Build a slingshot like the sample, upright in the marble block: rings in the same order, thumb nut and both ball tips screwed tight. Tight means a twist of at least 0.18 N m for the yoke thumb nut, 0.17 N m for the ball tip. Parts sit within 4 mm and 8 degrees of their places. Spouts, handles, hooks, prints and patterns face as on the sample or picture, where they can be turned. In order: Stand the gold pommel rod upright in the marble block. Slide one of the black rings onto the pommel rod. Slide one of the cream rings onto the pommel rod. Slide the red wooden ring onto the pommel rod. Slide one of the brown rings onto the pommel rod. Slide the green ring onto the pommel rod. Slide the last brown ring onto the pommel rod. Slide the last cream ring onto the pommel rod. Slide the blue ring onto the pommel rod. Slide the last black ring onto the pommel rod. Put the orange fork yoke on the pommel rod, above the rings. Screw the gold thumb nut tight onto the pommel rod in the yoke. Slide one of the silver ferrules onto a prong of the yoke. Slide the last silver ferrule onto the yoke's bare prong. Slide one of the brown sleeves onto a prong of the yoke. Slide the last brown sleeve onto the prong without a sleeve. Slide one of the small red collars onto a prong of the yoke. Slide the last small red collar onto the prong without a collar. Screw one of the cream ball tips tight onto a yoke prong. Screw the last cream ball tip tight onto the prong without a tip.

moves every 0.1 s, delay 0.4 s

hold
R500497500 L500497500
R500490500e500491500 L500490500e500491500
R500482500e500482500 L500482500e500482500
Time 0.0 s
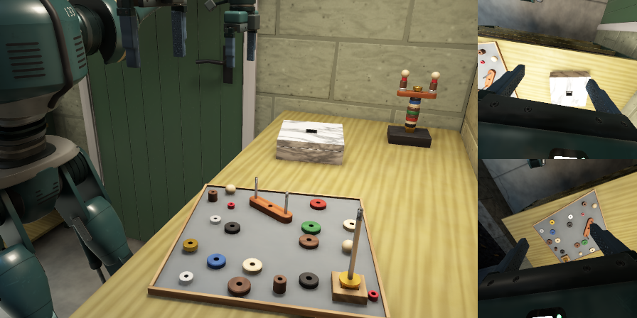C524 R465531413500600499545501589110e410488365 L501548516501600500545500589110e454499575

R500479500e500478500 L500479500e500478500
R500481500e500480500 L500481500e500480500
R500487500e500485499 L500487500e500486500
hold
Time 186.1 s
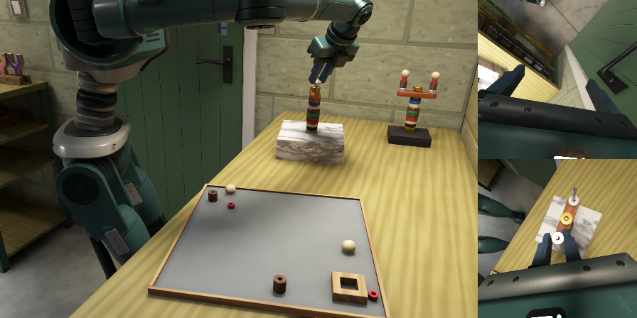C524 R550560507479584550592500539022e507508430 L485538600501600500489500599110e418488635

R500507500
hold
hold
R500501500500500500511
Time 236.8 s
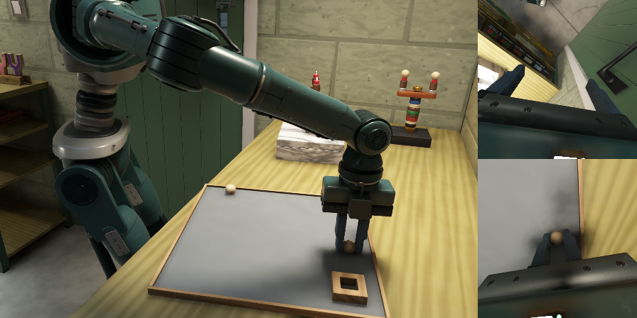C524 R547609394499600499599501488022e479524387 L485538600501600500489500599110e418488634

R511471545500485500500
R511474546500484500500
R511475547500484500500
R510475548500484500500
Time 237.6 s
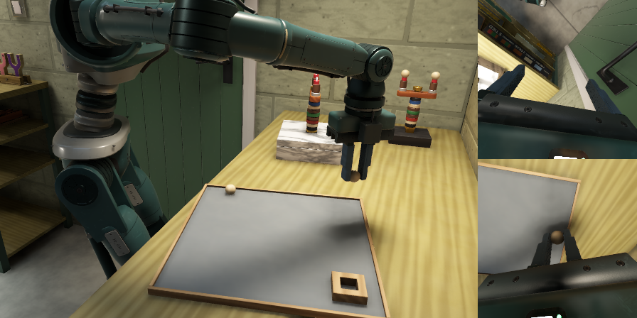C524 R554585422500600499597500522022e487515394 L485538600501600500489500599110e418488634

R505479549500483500500
R505481550500483500500
R504481552500483500500
R502482551500483500500
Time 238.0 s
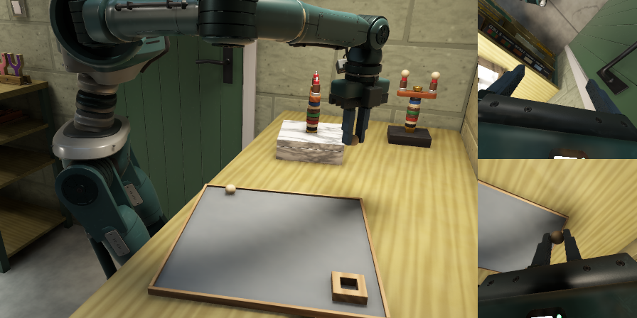C524 R558575443500600499589501546022e495511405 L485538600501600500489500599110e418488634

R501483552500482500500
R500484551500483499500
R499485551501483499500
R497486552501483500500
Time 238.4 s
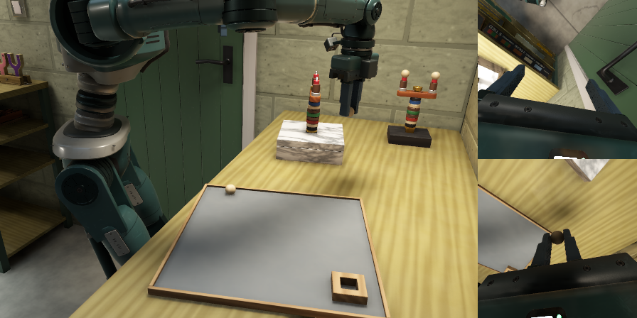C524 R560566465500600499574501567022e503508419 L485538600501600500489500599110e418488634

R496487552500483500500
R495488554500482500500
R494490553500482500500
R494492550500483499500
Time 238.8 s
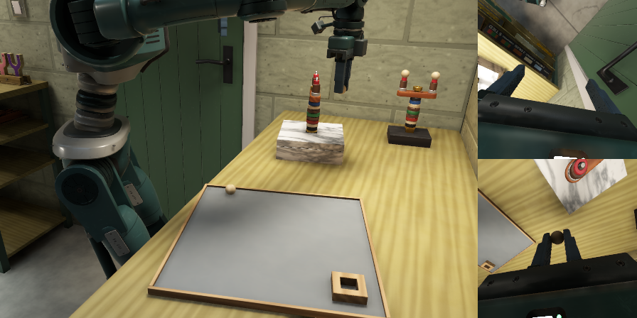C524 R561559488500600499554500584022e507505436 L485538600501600500489500599110e418488634

R495494546500485499500
R496497535500488500500
R498501522500492500500
R499502510
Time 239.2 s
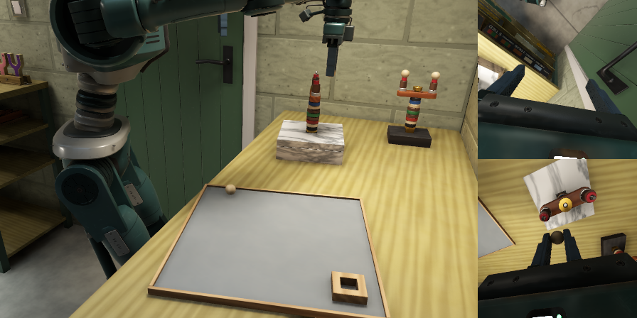C524 R559554511500600499530501595022e508504457 L485538600501600500489500599110e418488634

hold
hold
hold
R496501501
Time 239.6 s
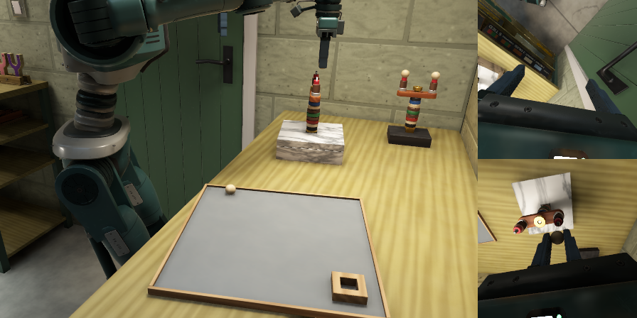C524 R558553526500600499512501599022e504505475 L485538600501600500489500599110e418488634

R491502501
R491502501
R494502500
R497504500
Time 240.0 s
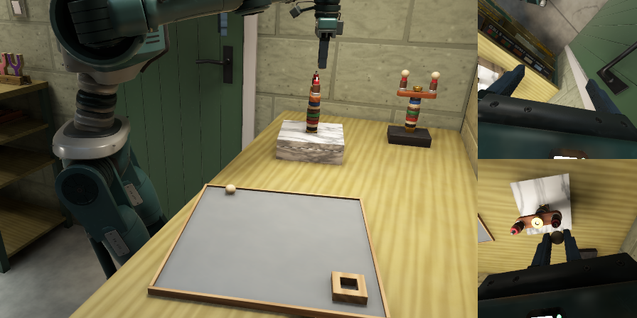C524 R557553527500600499512501599022e504505475 L485538600501600500489500599110e418488634

R499507500
hold
R500502500
hold
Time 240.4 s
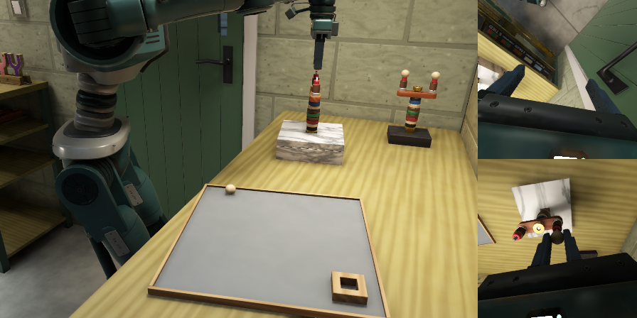C524 R554554527501600499512501599022e505505471 L485538600501600500489500599110e418488634

hold
R500502500
R500503500
hold
hold
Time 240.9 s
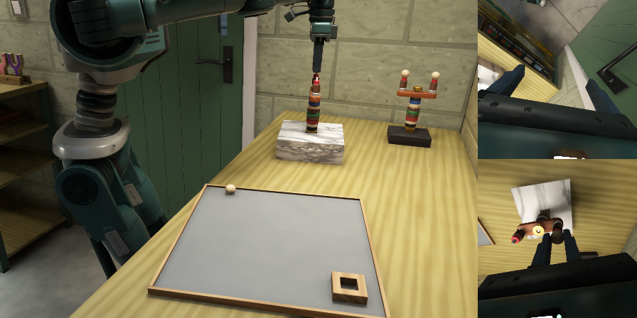C524 R554556527500600499512501599022e505505471 L485538600501600500489500599110e418488634

R500502500500522500500
R501502500500544500500
R501502500500553500500
R500502500500555500500
R500502500500554500500e499495501
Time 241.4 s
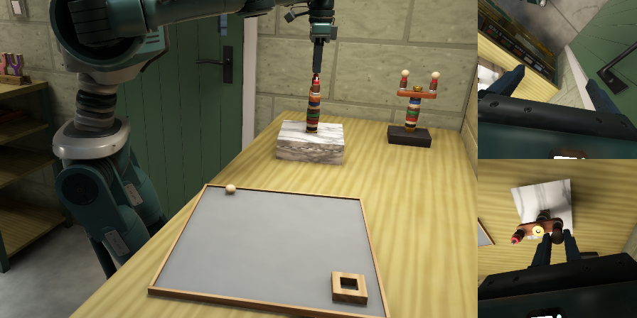C524 R554556527500600499512501599022e505506471 L485538600501600500489500599110e418488634

R501502500500554500500
R501502500500554500500
R500502500500554500500
R500502500500554500500
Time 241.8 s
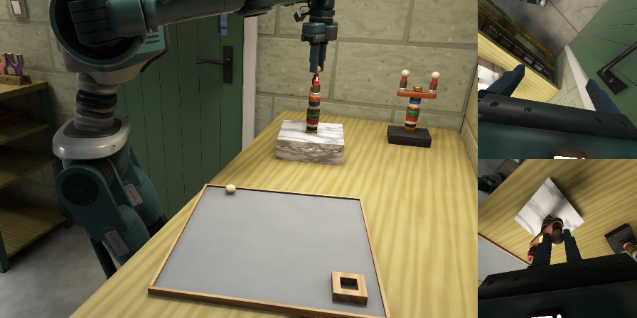C524 R554556527500600499574501567022e505505471 L485538600501600500489500599110e418488634

R501502500500555500500
R501502500500554500500
R500502500500554499500
R500501500500554499500
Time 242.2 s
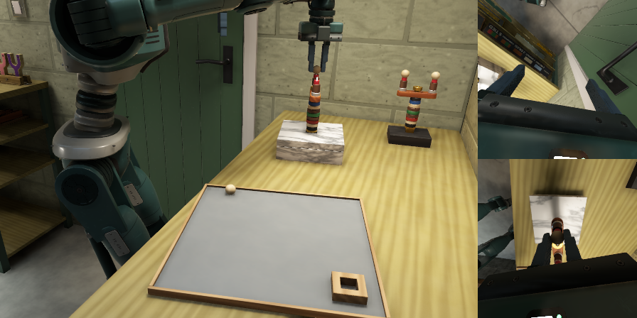C524 R554556527500600499600500495022e505504472 L485538600501600500489500599110e418488634

R501501499500554500500
R501501500500555500500
R500501500500554500500
R500501500500554500500
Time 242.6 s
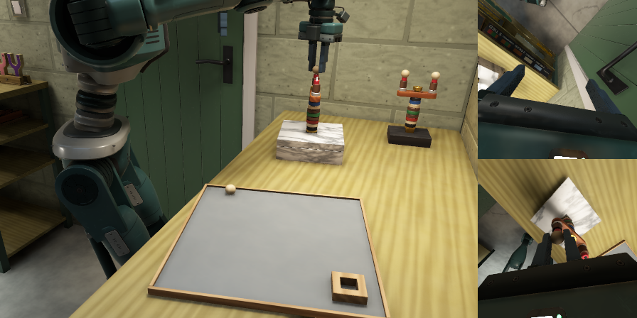C524 R554556527500600499565499424022e504503472 L485538600501600500489500599110e418488634

R500501499500553500500
R500501500500553500500
R500501500500554500500
R500501500500554500500
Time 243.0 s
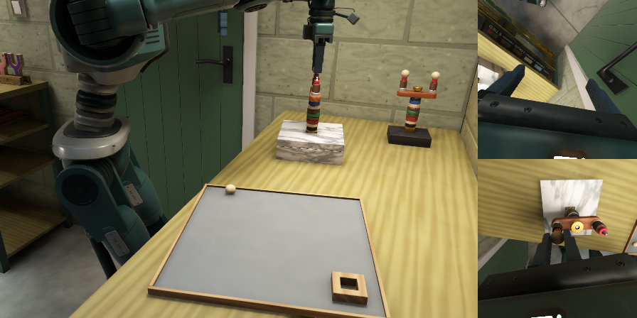C524 R554556527500600499490499400022e504502472 L485538600501600500489500599110e418488634

R500501499500554500500
R500501499500554500500
R500501500500551500500
R500501500500531500500
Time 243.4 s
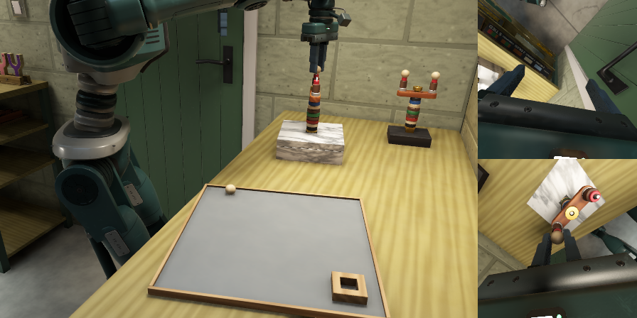C524 R554556527500600499422499437022e504501472 L485538600501600500489500599110e418488634

R500501500500511500500
hold
hold
R500501500500500500510
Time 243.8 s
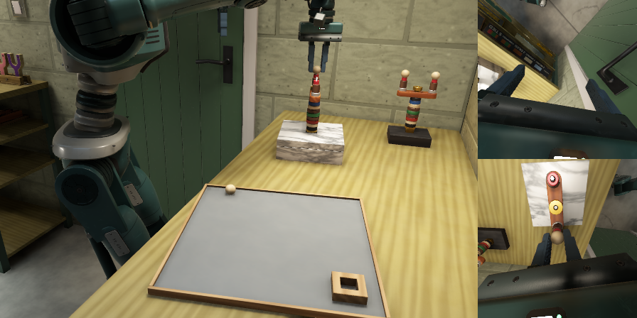C524 R554556527500600499401500511022e504500472 L485538600501600500489500599110e418488634

R500501500500500500508
hold
hold
R500499500500496500500
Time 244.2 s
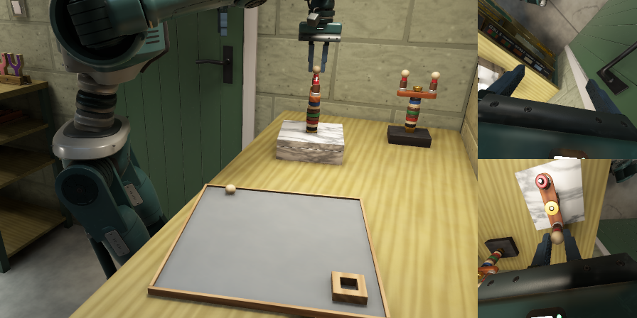C524 R554556527500600499402500521022e504500472 L485538600501600500489500599110e418488634

R500499500500476500500
R500500500500456500500
R500500500500447500500
R500500500500445500500
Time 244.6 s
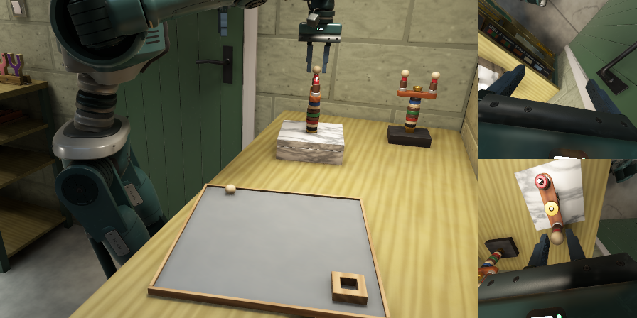C524 R554557527500600499402500521030e504500472 L485538600501600500489500599110e418488634

R500500500500445500500
R500500500500444500500e500499500
R500500500500444500500
R500500500500445500500
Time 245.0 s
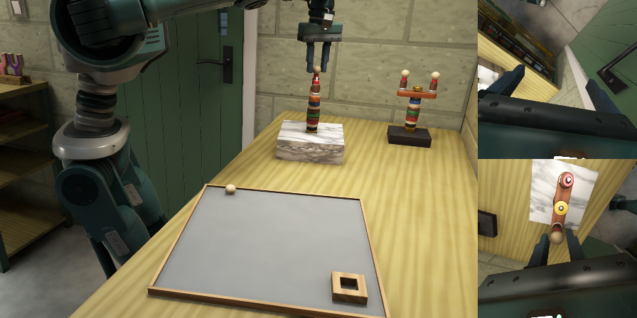C524 R554556527500600499406500467030e504501472 L485538600501600500489500599110e418488634

R500501500500444500500
R501500500500444500500
R500500500500444500500
R500500500500445500500
